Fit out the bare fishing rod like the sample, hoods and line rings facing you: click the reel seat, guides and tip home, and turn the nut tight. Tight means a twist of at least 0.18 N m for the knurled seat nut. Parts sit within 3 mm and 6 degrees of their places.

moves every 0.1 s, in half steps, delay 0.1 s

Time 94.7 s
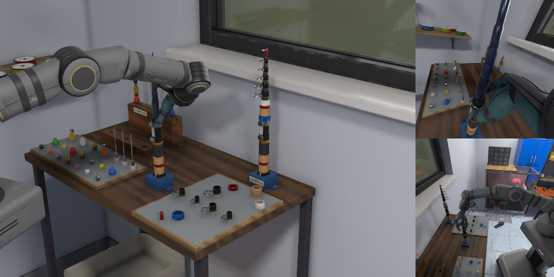C522 R471635620447585502503500600024t513514604i513565605m506537562e437579547

R496500494499544493500
R496502494498532495500
R497500496499518497500
Rt500504500i500496500
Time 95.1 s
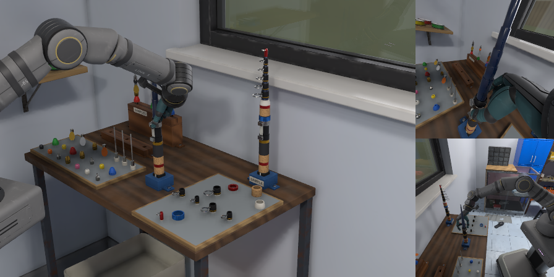C522 R471635619453587515529500596024t513514604i513565605m506537562e433564542

R500500500t500505500i500495500
Ri500495500
Rt500504500i500495500
Rt500504500i500495500
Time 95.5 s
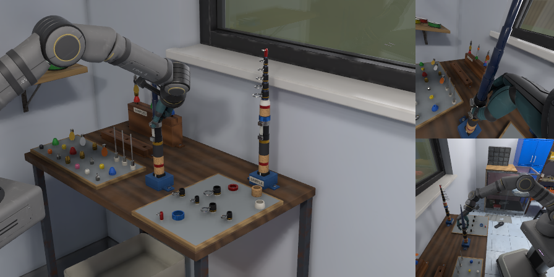C522 R471635619454587515531500595017t513518604i513560605m506537562e432562542

Ri500495500
Rt500501500i500498500
Rt500505499i501495498m500500498
R500498500500494500500m500500497
R501498503500476500500t500507499i501494499
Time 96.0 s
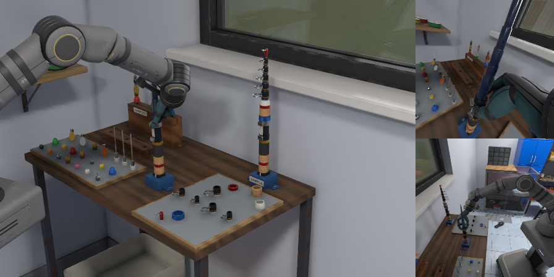C522 R471635619454587515531500595015t513519605i513557605m506537561e432562542

R500498504500458500500i500494499m500500497
R502500505500444500500
R502502505500440500500m500500497
R499502502500448500500
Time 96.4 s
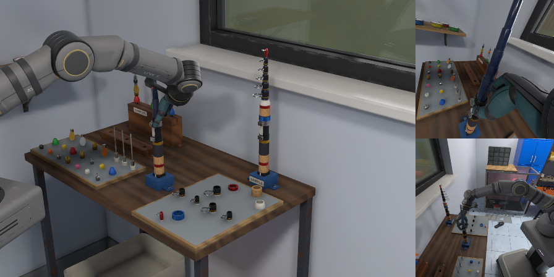C522 R471635619451587503506500600014t513520605i513557605m506537558e435571545

R496502498500462500500
R495500497500478500500
Rt500504499i501496499
R498498499t500501500i500499500
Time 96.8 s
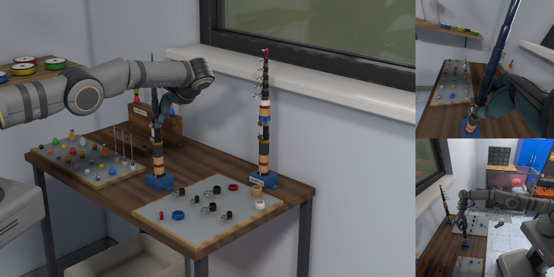C522 R471636619452587492484500599014t513520605i513557605m506537556e437591550

Rt500499500i500501500
Rt500498500i500502500
Rt500498500i500502500
Rt500497500i500503500
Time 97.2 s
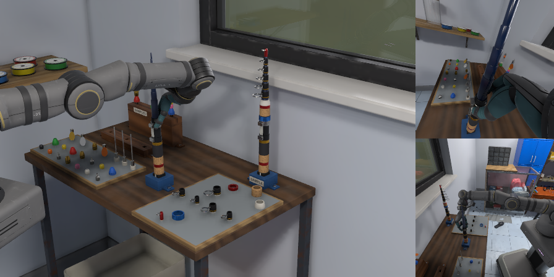C522 R470635619452587492484500599016t513519605i513558605m506537556e437593551

Rt500497500i500505500m500500502
Ri500504500m500500504
Rm500500505
hold
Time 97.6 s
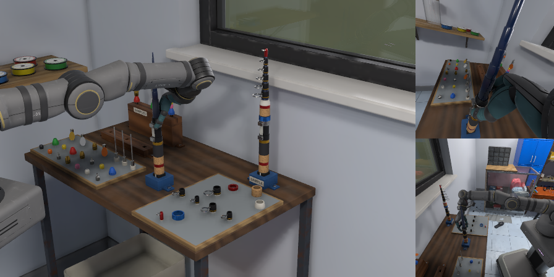C522 R470635619452587492484500599021t513516605i512563605m506537558e437593551

hold
Rm499500501
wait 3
R504492502500510500500t499499500i500501500
R505484503500524500500
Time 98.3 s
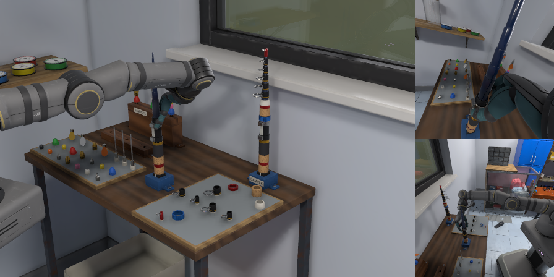C522 R470635619452587492484500599022t513515605i513564605m505537562e437593551

R507476499500544500500i500501500
R505478494500558500500t500499500e474358463
R508482488501570503500
R508488484500578504500
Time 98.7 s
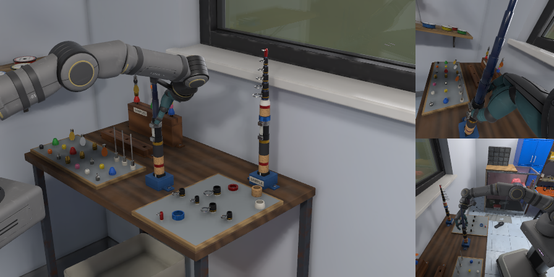C522 R471633620451587500501500600023t512514605i513565605m505537562e436573546

R510492480502582505500
R507496477502582505500
R504500473502578505500
R503502470502574505500
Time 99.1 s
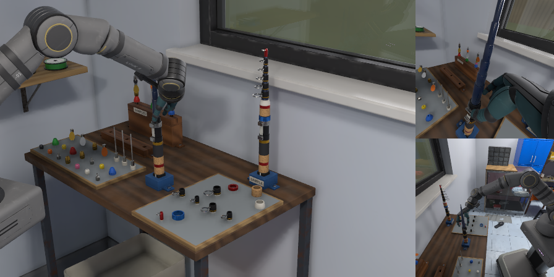C522 R473630618454586524546499589024t513514605i513565605m505537562e428555539

R498502472503562504500
R496502476501548503500
R496502485500528500500
hold
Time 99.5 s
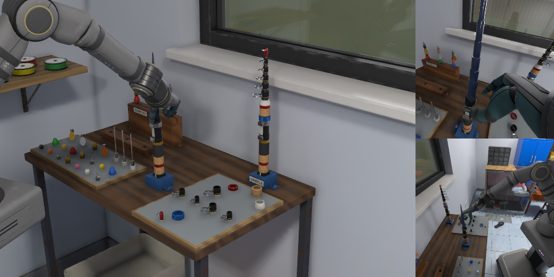C522 R474630614466584543578500562024t513514605i513565605m505537562e421547533

R499502497500504500500
hold
hold
hold
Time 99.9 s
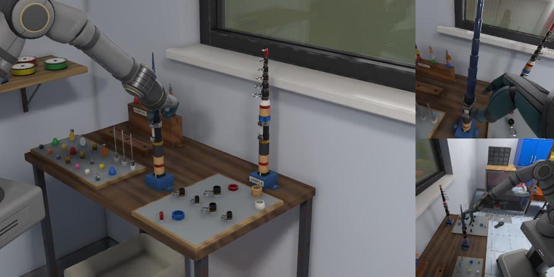C522 R473631612470584546584500555024t513514605i513565605m505537562e421546532

R499502484
R500508464500496500500i500499500
R505522436500492500500
R515538414500484500500
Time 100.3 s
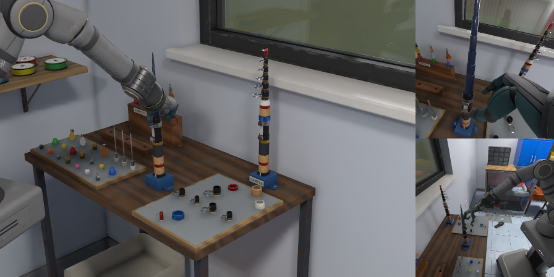C522 R473631610470584546583500555024t513514605i513565605m505537562e421545531

R522552400500478500500
R527560393500470500500
R532564393500466500500
R533568394499462502500
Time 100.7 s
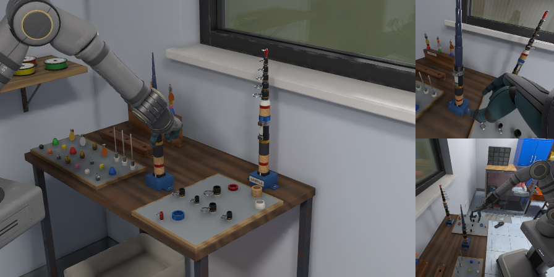C522 R476639594465584542576499565024t513514605i513564605m505537562e426547525

R535570395497462501500
R536572398497464501500
R536570406498470499500
R535570419500476500500
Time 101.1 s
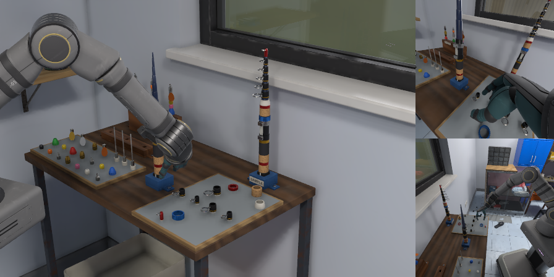C522 R481651575456584532560500580024t513514605i513564605m505537562e436557521

R528564442
R519554465500492500500
R510534485
hold
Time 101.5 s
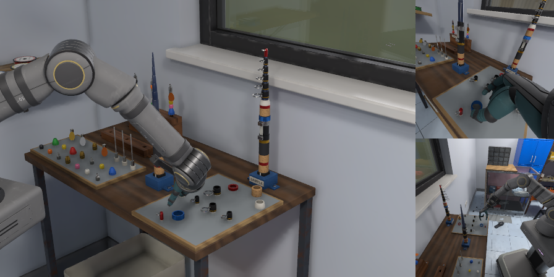C522 R487663563453584528550500586024t513514605i513564605m505537562e443569517

hold
hold
R499510520500502500500
R500522533
R500536538500502500500
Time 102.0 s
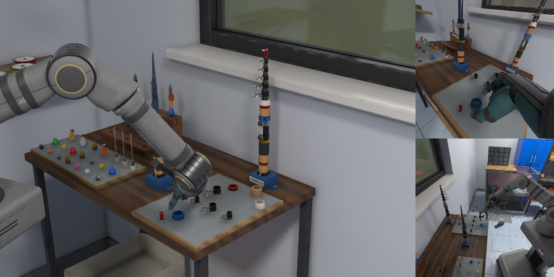C522 R487664562453584527550500587024t513514605i513564605m505537562e444571517

R500544527
R499544515
R499538506
R499530502
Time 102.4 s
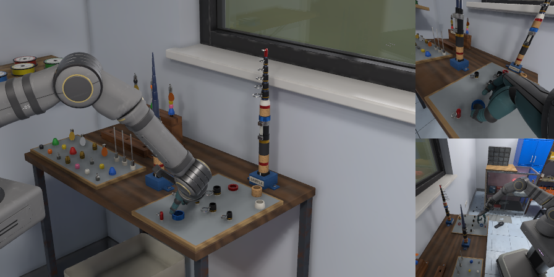C522 R487672568453584528551500586024t513514605i513564605m505537562e446577519

R500522500
hold
hold
hold
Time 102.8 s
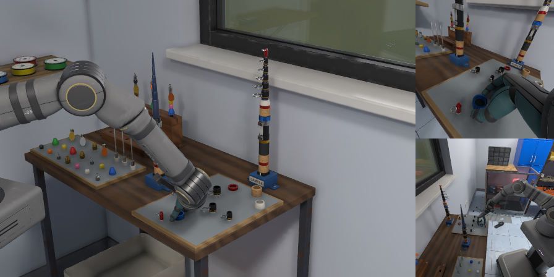C522 R487676568453584528551500586024t513514605i513564605m505537562e447580519

R499500502t500503500i500497500
Rt500505500i500495500
Rt500505500i500495500
R500500500t500505500i500494500
Rt500505500i500494500
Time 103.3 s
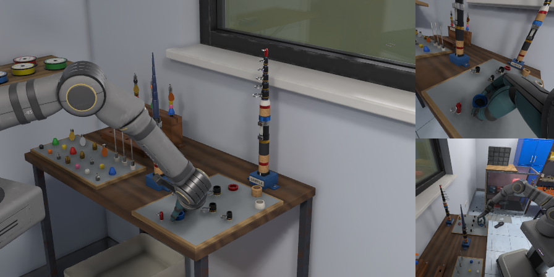C522 R487676568453584528551500586018t513518605i513560606m505537562e447580519

Rt500501500i500498500
Rt500505499i501495499
Rt500509498i501491498m500500498
Rt500512497i501489497m500500497
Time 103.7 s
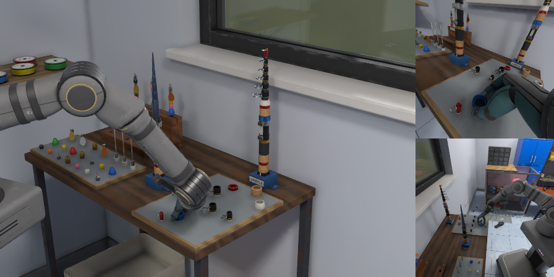C522 R487676568453584528551500586016t513519605i513558606m505537562e447580519

hold
Rt500512497i501488497m500500497
Rt500511498i501490498
Rt501507499i501493499m500500497
Rt501506499i501494499
R499498502t500506499
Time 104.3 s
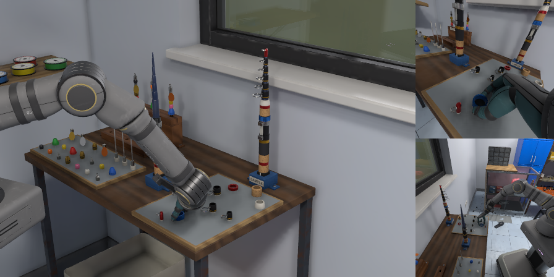C522 R487676568453584528551500586015t513520605i513558606m505537557e447580519

R499486502
R500470504
R499444511
R495422520e477440516
R492396530500498500500
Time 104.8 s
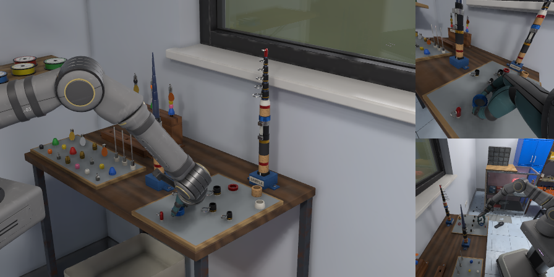C522 R487672569453584528551500586015t512519605i513558606m505537556e446577519

R489380537500496500500
R484372541t501507499i500492498
R481370544500494500500t501508499i501491498
R480370546500494500500t501510498i501490497m500501499
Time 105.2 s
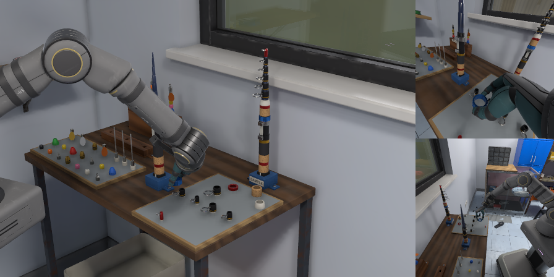C522 R485652574453584527550500587015t512519605i513558606m505537556e440563523

R479372548499494502500t501511497i501490497m500501498
R478372549499494502500t501512497i501489497
R476374550500494500500t502513497i502488497m500500498
R475374552500494500500t501512497
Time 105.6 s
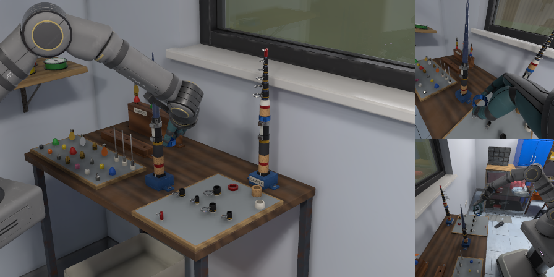C522 R482630583452584525547500588015t513520604i512557605m505538554e430552525

R474376554500494500500
R473378560
R475380566502496501500
R475384570502496501500
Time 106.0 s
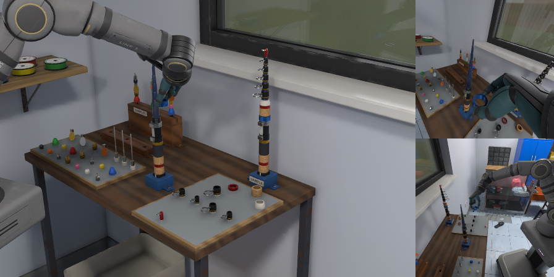C522 R478611591452584524544500590015t513520604i513557605m505538553e423545527

R476388577
R477398584t501510498i501490497
R480410588t501507499i501493499
R485436582t501505499i501494499m500500501
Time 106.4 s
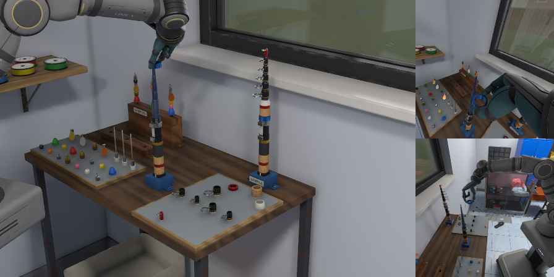C522 R474590603451584523542500591015t513520604i513557605m505538553e420544531

R490466571500502500500t501506499m500500502
R495502547
R498530528m500500502
R499554511502502501500
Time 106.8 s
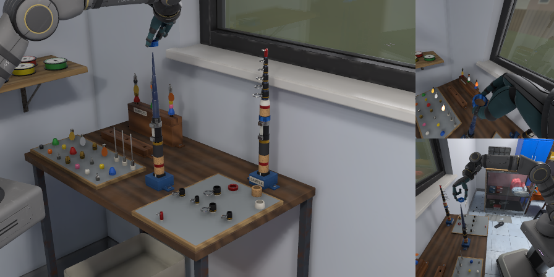C522 R471580617451584523543500590015t513519604i513558606m505537554e421548537

R500572504
R500596500
R501616498
R501630498
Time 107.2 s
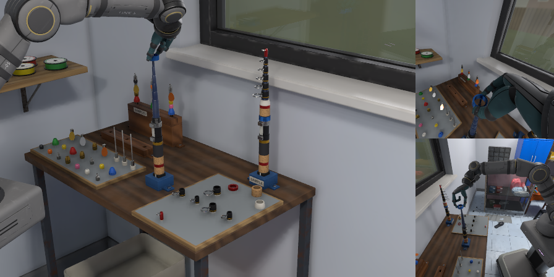C522 R471592619451584524543500590015t513519604i513558606m505537555e422549537

R500634500
R500622500
R500606500
R500580500
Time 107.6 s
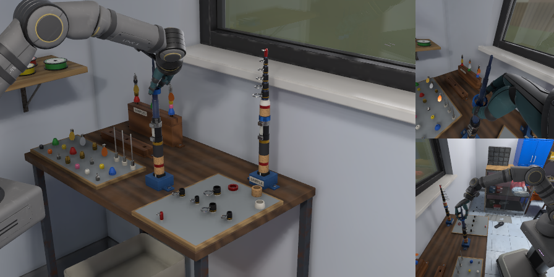C522 R471615619451584524543500590015t513519604i513558606m505537555e426553538

R500558500
R500532500
hold
hold
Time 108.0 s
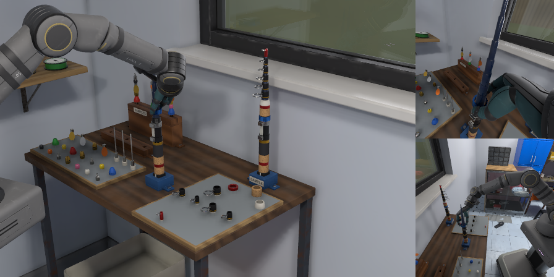C522 R471627619451584524544500590015t513519604i513558606m505537555e429557539

hold
R501502498
R501506498
R499510497
R499512497
